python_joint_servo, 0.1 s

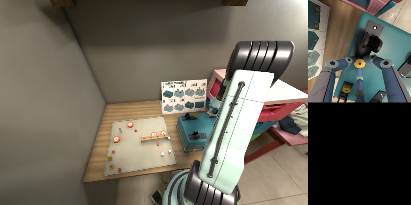R joints 69 28 103 10 47 143, 169 -458 184, 0 1 -100, -78 63 0, 21, tips 0 -18 146, 17 9 146, -15 10 146. Torso joints 282. Base. Camera 37 160 757, 58 -44 -69, -60 -80 0
arm.servo_j([1.197, 0.488, 1.805, 0.172, 0.813, 2.503])
arm.gripper.move(0.021)
arm.move_thumb(0.000, -0.018, 0.146)
arm.move_index(0.017, 0.009, 0.146)
arm.move_middle(-0.015, 0.010, 0.146)
torso.move(0.282)
base.move(0.000, 0.000, 0.000)

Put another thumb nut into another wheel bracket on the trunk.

arm.servo_j([1.196, 0.487, 1.807, 0.175, 0.811, 2.843])
arm.gripper.move(0.007)
arm.move_thumb(0.000, -0.006, 0.141)
arm.move_index(0.004, 0.000, 0.139)
arm.move_middle(-0.005, -0.002, 0.139)
